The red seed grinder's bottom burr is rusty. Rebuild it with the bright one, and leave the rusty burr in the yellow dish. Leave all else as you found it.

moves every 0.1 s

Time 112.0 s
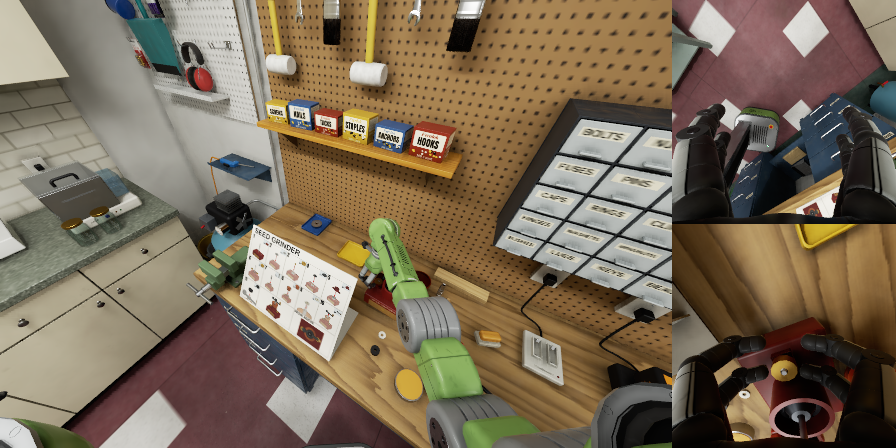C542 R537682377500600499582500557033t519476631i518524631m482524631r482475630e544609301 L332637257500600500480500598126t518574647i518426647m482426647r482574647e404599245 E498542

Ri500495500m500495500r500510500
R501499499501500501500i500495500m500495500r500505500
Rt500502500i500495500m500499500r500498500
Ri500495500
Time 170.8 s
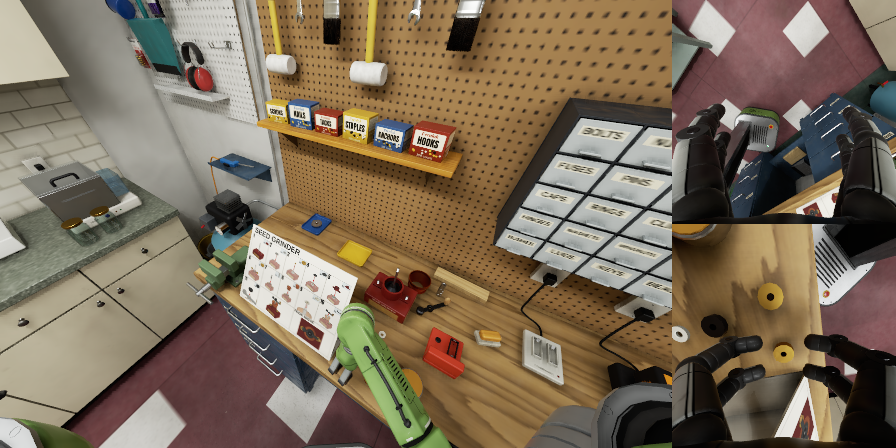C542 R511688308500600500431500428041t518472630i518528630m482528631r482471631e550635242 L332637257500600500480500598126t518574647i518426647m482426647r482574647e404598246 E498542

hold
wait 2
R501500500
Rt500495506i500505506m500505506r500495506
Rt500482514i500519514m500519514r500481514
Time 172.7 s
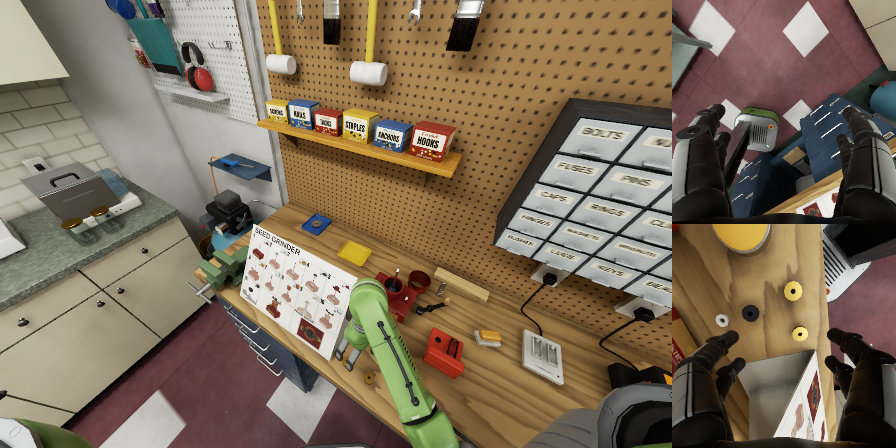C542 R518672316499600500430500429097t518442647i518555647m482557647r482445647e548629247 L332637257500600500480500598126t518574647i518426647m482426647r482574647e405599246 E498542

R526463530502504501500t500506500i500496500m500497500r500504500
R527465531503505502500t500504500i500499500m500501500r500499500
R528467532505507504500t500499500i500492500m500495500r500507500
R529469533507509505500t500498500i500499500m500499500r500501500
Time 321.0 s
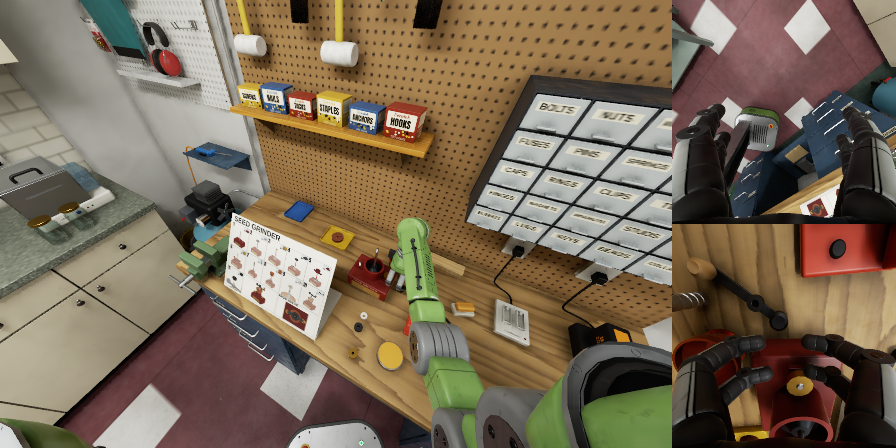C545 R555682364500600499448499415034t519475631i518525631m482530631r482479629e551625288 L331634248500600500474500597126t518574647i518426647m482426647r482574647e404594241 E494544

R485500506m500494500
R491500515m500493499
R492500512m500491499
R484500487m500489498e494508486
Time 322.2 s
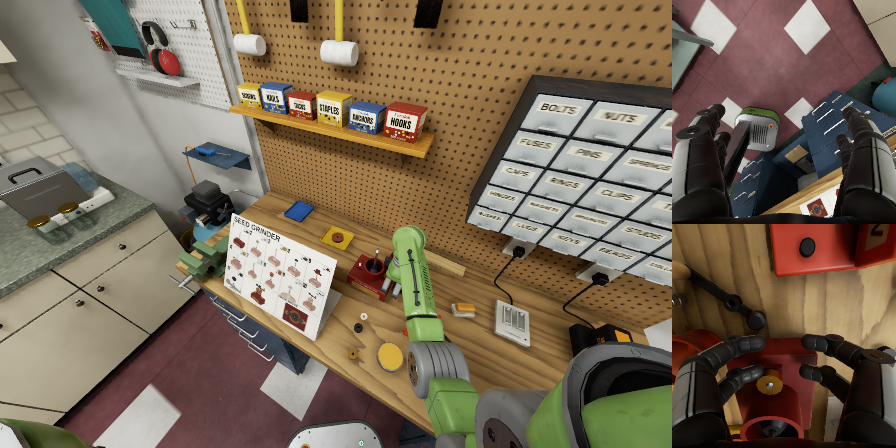C545 R551682356500600500447500415034t519475631i518525631m482524631r482469632e549628279 L331635247500600500474500597126t518574647i518426647m482426647r482574647e404594240 E494544

R511500515r500511496
R499499517r500505498
R488500510r500498501
R490500503r500495502
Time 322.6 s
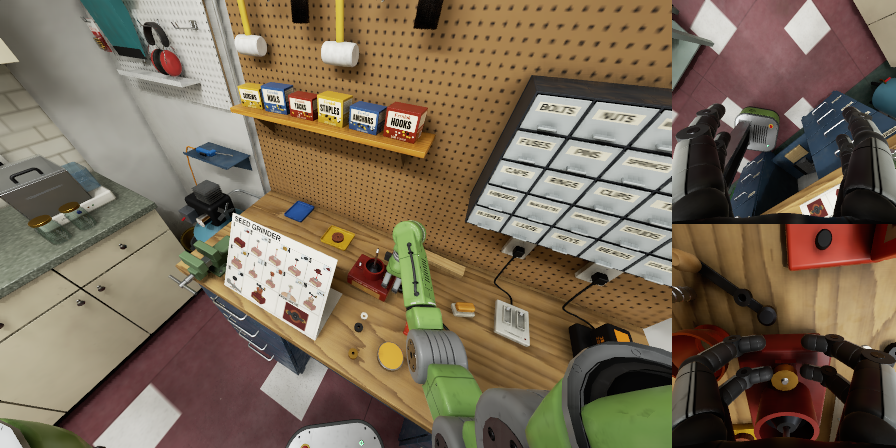C545 R551682362500600500447500415034t519475631i518525631m482525631r482479629e550627285 L331635248500600500474500597126t518574647i518426647m482426647r482574647e404594240 E494544

hold
R501499498
hold
hold
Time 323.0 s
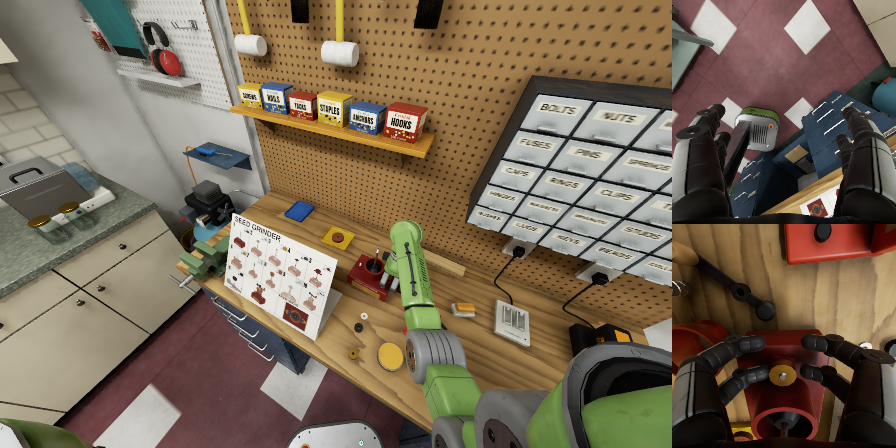C545 R550682362500600500447500415034t519475631i518525631m482525631r482475630e549627286 L331635248500600500474500597126t518574647i518426647m482426647r482574647e404594240 E494544

hold
hold
R507500493
R514499490
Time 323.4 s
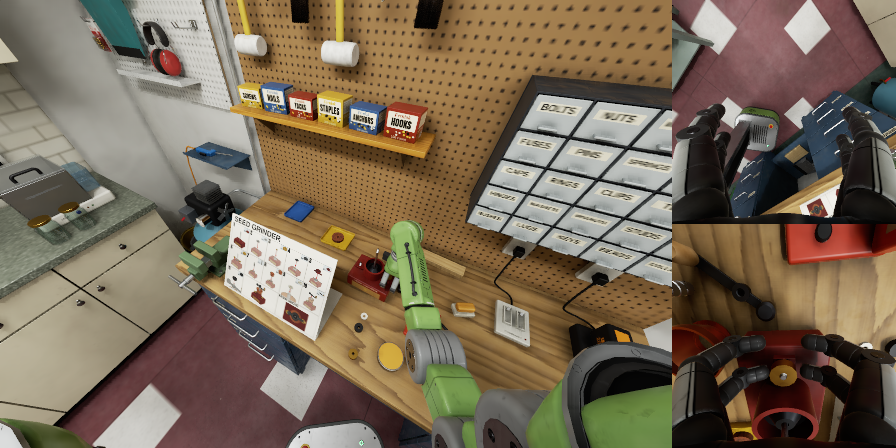C545 R551682361500600500447500415034t519475631i518525631m482525631r482475630e550627284 L331635248500600500474500597126t518574647i518426647m482426647r482574647e404594240 E494544

R517499501
R515499514
R503500512
R490500503
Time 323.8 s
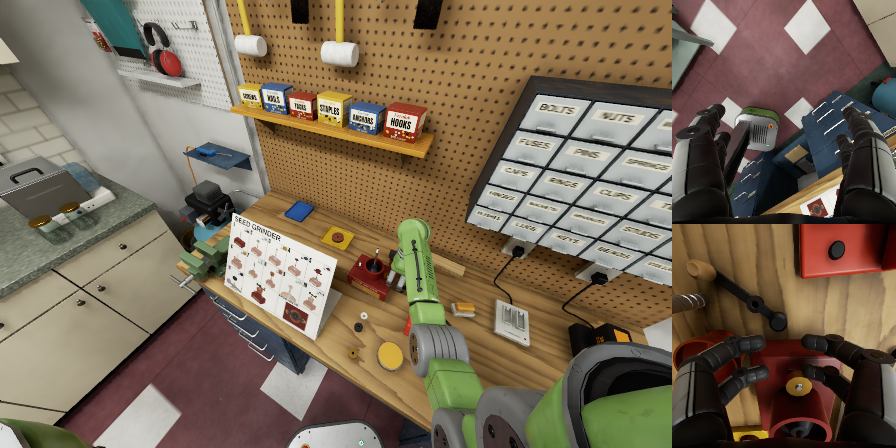C545 R556682364500600500448500415034t519475631i518525631m482528631r482475630e551626288 L331635248500600500474500597126t518574647i518426647m482426647r482574647e404594241 E494544

R484500501m500496499
R485499506
R490499513m500495499
R493499514m500494498
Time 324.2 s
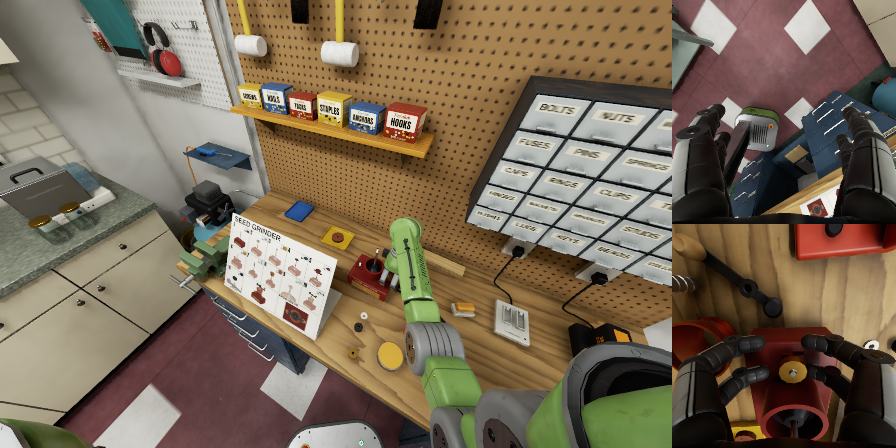C545 R551682366500600500448500415034t519475631i518525631m482529632r482475630e549625290 L331635248500600500474500597126t518574647i518426647m482426647r482574647e404594241 E494544

R487499495m500492498
R483500473m500491497
R493499475
R508498490500500501500m500501500
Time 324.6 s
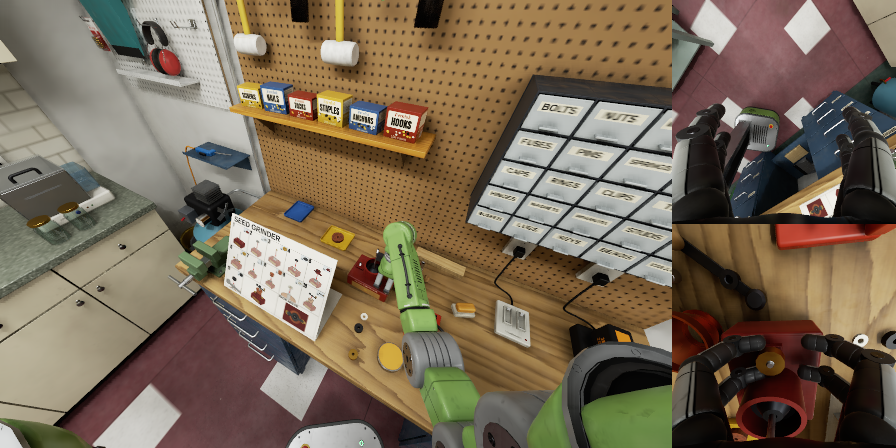C545 R545682361500600500447500415034t519475631i518525631m482522629r482473631e547627283 L331635248500600500474500597126t518574647i518426647m482426647r482574647e404594239 E494544

R516500495m500503501
R515501492r500506498
R509500484m500502501r500507498
R506500482
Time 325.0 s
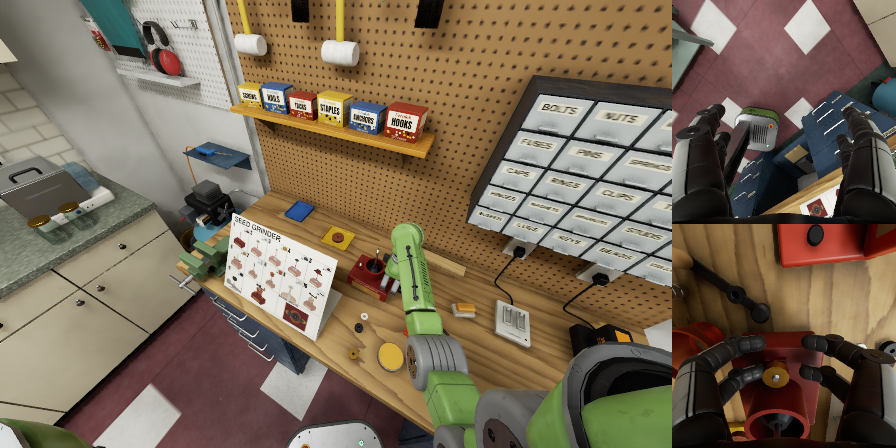C545 R550682358500600500447500415034t519475631i518525631m482524630r482469632e549627281 L331635247500600500474500597126t518574647i518426647m482426647r482574647e404594240 E494544

R514500503r500509497
R521500527r500511496
R510499525r500505498
R493500507r500499501
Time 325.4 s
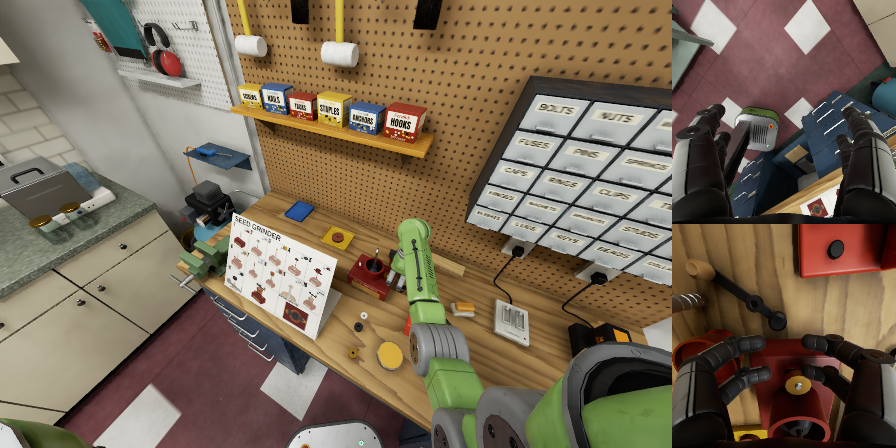C545 R556682365500600499448499415034t519475631i518525631m482528631r482478629e551625289 L331635248500600500474500597126t518574647i518426647m482426647r482574647e404594241 E494544

R484500501r500497502
R485500504m500495499
R489499511m500494499
R492499513m500493498r500499500
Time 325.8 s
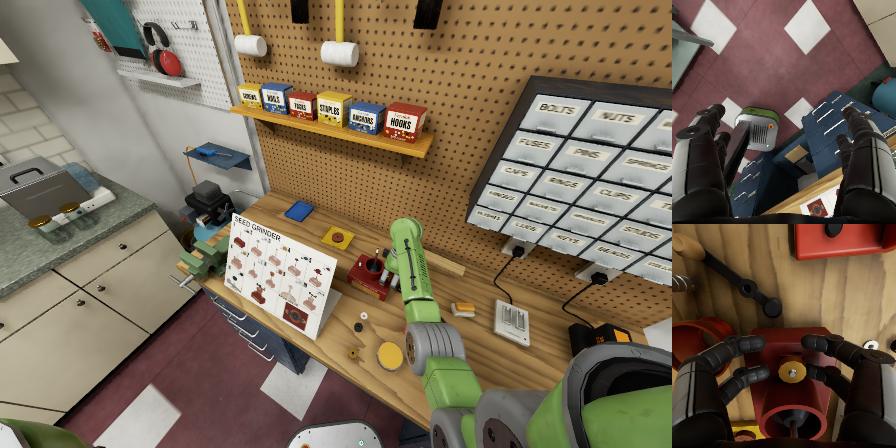C545 R550682366500600500448500415034t519475631i518525631m482529632r482476631e549625290 L331635248500600500474500597126t518574647i518426647m482426647r482574647e404594241 E494544

R491499502
R491499487m500493498
R500499484m500495498
R510499487m500499500
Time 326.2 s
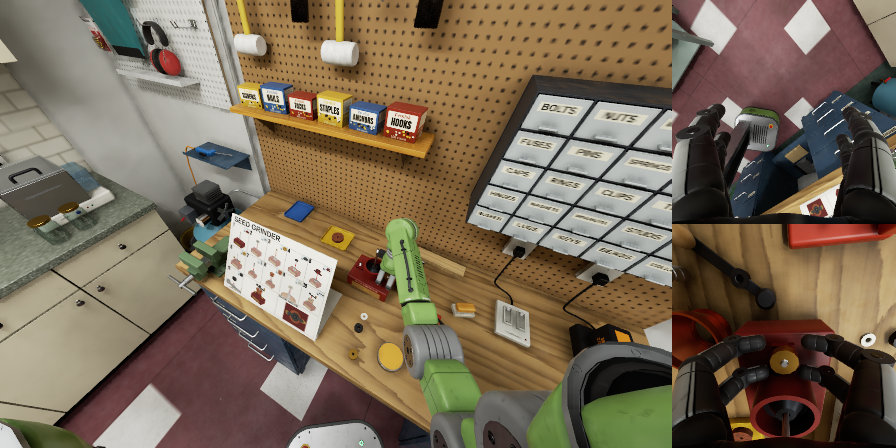C545 R547682364500600500447500415034t519475631i518525631m482522630r482475631e548626286 L331635248500600500474500597126t518574647i518426647m482426647r482574647e404594240 E494544

R510500493m500502501
R505500497m500503501
Rm500503501
hold
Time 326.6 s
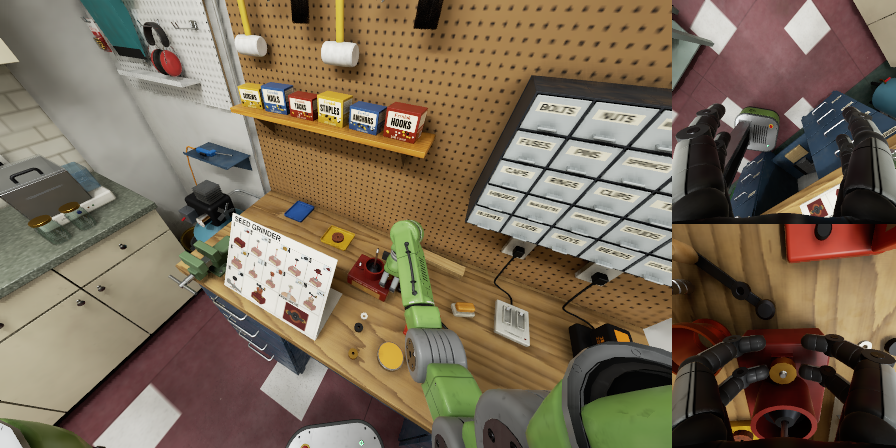C545 R550682363500600500447500415034t519475631i518525631m482524630r482475631e549626286 L331635248500600500474500597126t518574647i518426647m482426647r482574647e404594240 E494544

hold
hold
R502500499500493500500
R502500500500486499500
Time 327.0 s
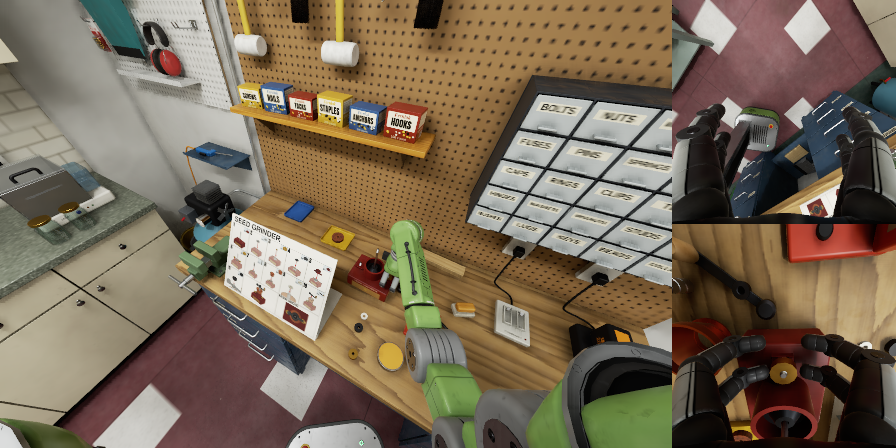C545 R550682362500600500448500415034t519475631i518525631m482525631r482475631e549626286 L331635248500600500474500597126t518574647i518426647m482426647r482574647e404594240 E494544

R502500502500483499500
R502500502500484500500
R502500501500490501500
hold
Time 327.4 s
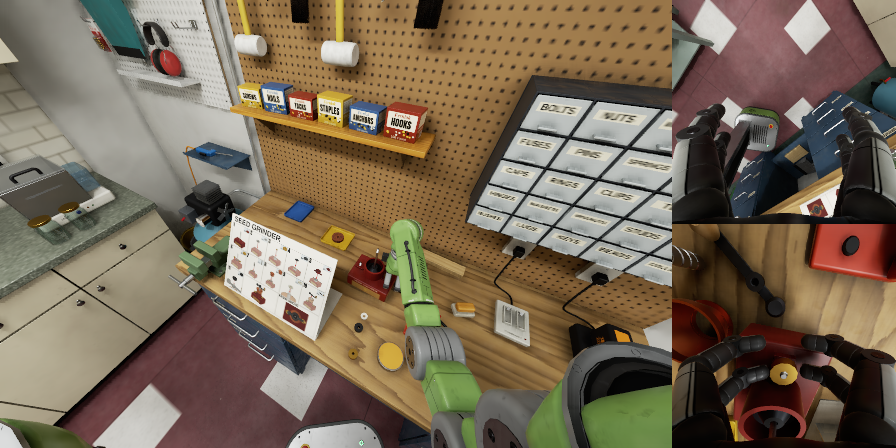C545 R551682363500600500470500405034t519475631i518525631m482525631r482475631e549626287 L331635248500600500474500597126t518574647i518426647m482426647r482574647e404594240 E494544

hold
Rt500503500i500497500m500497500r500503500
Rt500506500i500495500m500495500r500505500
Ri500495500m500495500r500505500
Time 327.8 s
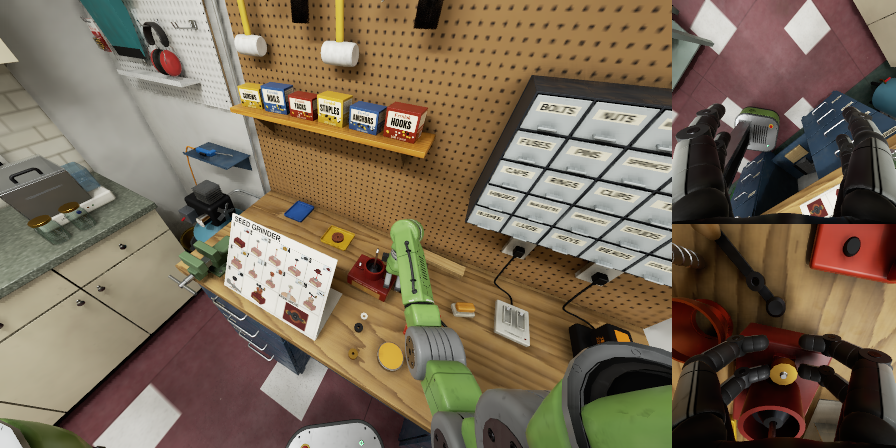C545 R551682364500600500470500405027t519479631i518522631m482522631r482478631e549626287 L331635248500600500474500597126t518574647i518426647m482426647r482574647e404594240 E494544

Ri500495500m500495500r500501500
Rt500502500i500495500m500499500
Rt500502500i500496500
Rt500503500
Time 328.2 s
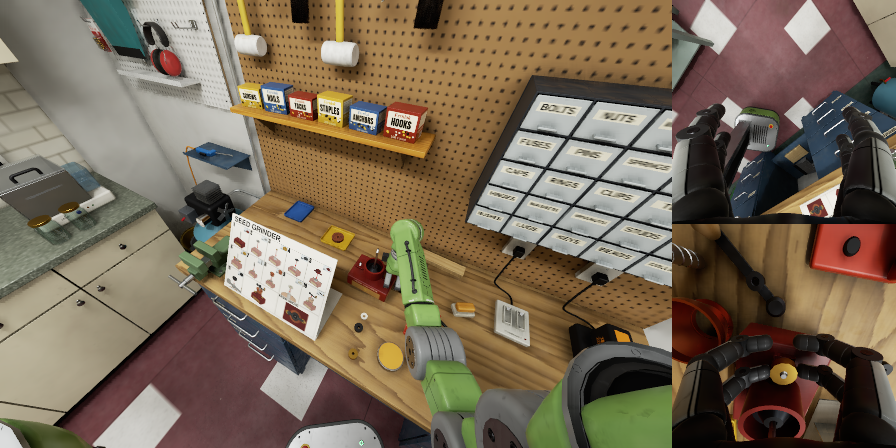C545 R551682364500600500470500405018t519482631i518516631m482521631r482477631e549626287 L331635248500600500474500597126t518574647i518426647m482426647r482574647e404594240 E494544

Rt500499499m500498499r500502499
Rt500503498i500492496m500491496r500510496
Rt500509494i500483490m500481490r500519490
Rt500516490i500476482m500473482r500528482
Rt500512492i500482487m500473482
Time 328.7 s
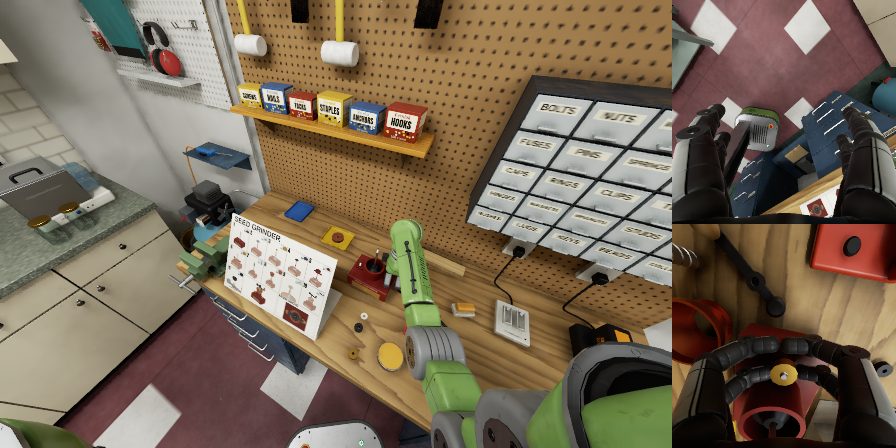C545 R551682363500600500470500405000t519490625i518503623m482519630r482480630e549626287 L331635248500600500474500597126t518574647i518426647m482426647r482574647e404594240 E494544

R501499499501501500500t500505498i500492496m500477486r500523486
R500498498501507500500t500501501i500497500m500482491r500518491
R500498497500513500500t500497503i500502502m500488495r500512495
R500499497500517500500t500494505i500512506m500497501r500505501
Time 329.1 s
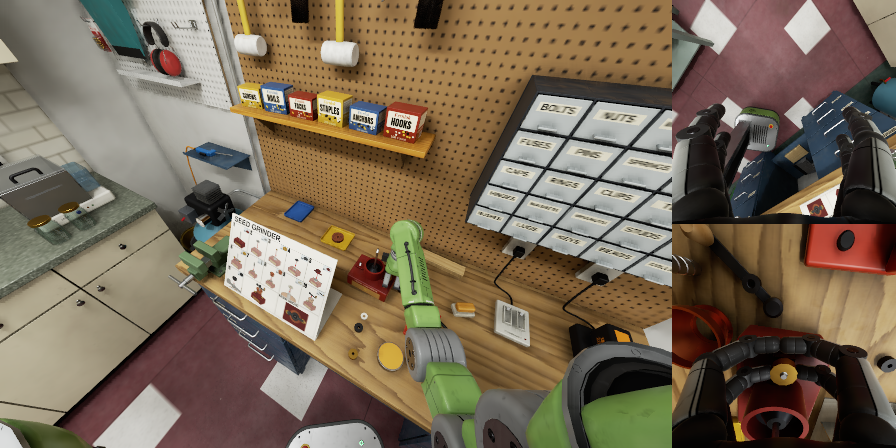C545 R550682363500600500461500408000t519490627i518503625m482519630r482480630e549626286 L331635248500600500474500597126t518574647i518426647m482426647r482574647e404594240 E494544

R500499496500518500500i500512506m500496501r500506501
R499500496500518500500m500495500r500508500
R499501496500517500500m500493499
R499501497500517500500m500493498r500510497
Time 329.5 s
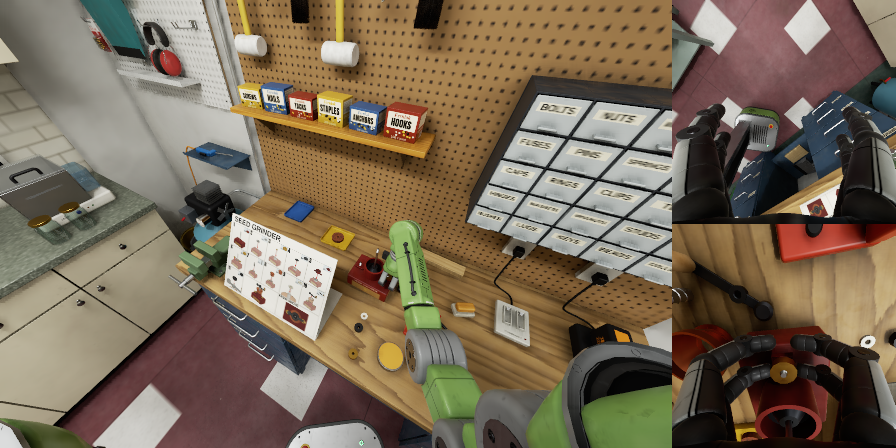C545 R550682362501600501439501421014t519485630i518515631m482520632r482479633e549626285 L331635248500600500474500597126t518574647i518426647m482426647r482574647e404594240 E494544

R499501496500518500500m500492497r500511496
R499501496499518500500m500491497r500512496
R499501497499518501500m500491496r500512495
R499501497500518500500m500490496r500513495
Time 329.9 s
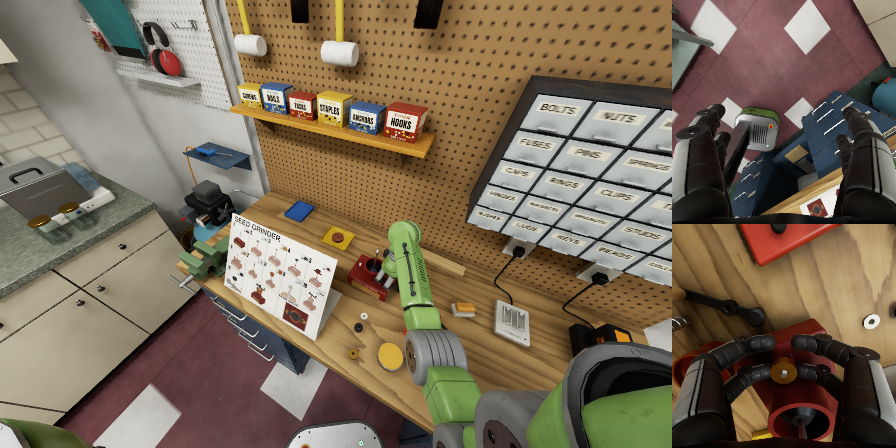C545 R549682361500600500421500439014t519485631i518515631m482519633r482480633e549625285 L331635248500600500474500597126t518574647i518426647m482426647r482574647e404594240 E494544

R499501497500517500500t500496500i500504500m500493496r500510494e499502498
R500501497500510500500t500491500i500510500m500499496r500504495
Rt500491500m500501496r500503495
R501500499500501500500m500501496r500502495
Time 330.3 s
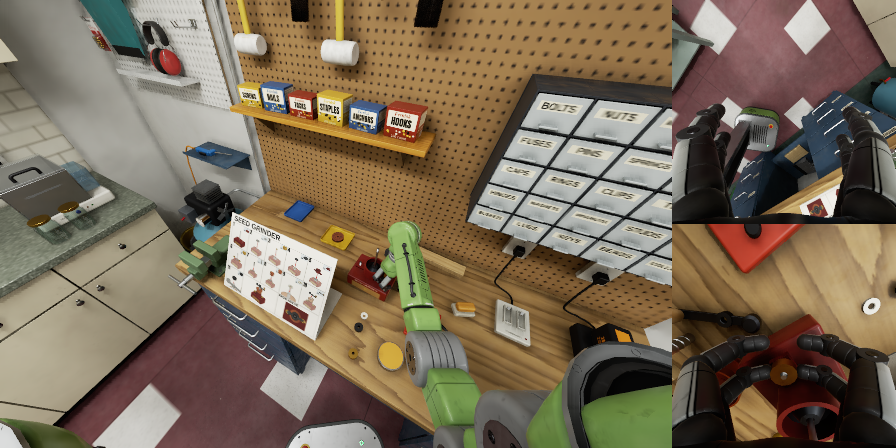C545 R548682361500600500412500452029t519477631i518522631m482521630r482479631e548625284 L331634248500600500474500597126t518574647i518426647m482426647r482574647e404593240 E494544

R500499499m500502498r500502496
Rr500501497
Rm500502500r500501499
Rm500502502r500501500
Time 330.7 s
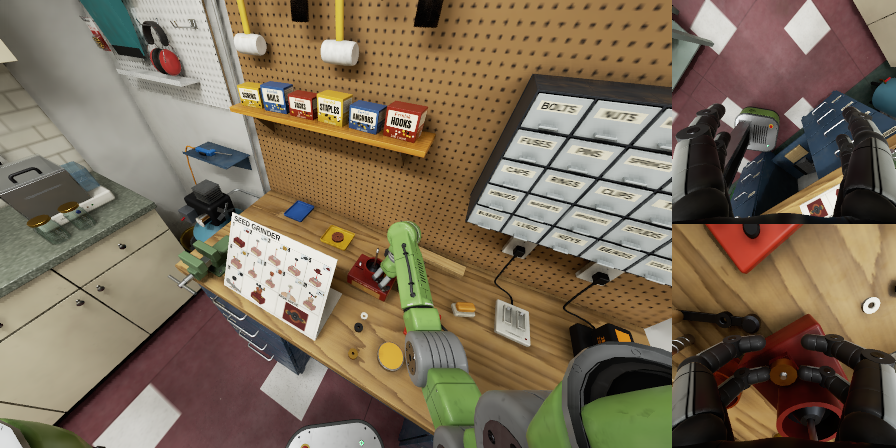C545 R548682361501600500412500453034t519475631i518525631m482523628r482478628e548625284 L331634248500600500474500597126t518574647i518426647m482426647r482574647e404593240 E494544

R501499499m500502502r500501500
Rr500501500
Rm500501501r500500501
hold
Rr500499501
R501498499
R501489499
